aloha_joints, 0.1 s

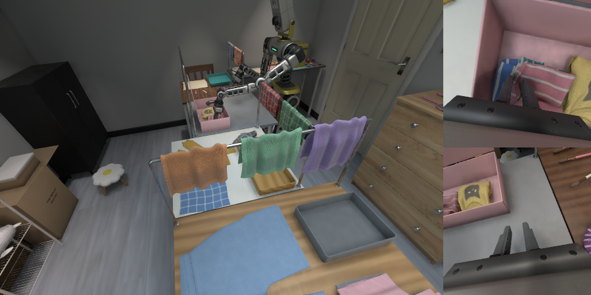R joints 3 6 -21 124 -8 -87 21, 443 -142 929, 64 0 -77, -1 -100 0, 24. L joints 55 4 -22 31 12 -67 8, 650 220 838, 30 8 -95, -1 -100 -9, 20. Torso joints 486. Base. Camera 809 1454 1583, -12 -76 -64, -98 20 -6
[0.963, 0.065, -0.376, 0.536, 0.214, -1.172, 0.146, 0.18, 0.050, 0.102, -0.367, 2.161, -0.144, -1.526, 0.366, 0.22, 0.486, 0.000, 0.000, 0.000]

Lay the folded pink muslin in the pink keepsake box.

[0.945, 0.079, -0.372, 0.644, 0.212, -1.266, 0.165, 0.18, 0.050, 0.102, -0.367, 2.161, -0.144, -1.526, 0.366, 0.22, 0.486, 0.000, 0.000, 0.000]
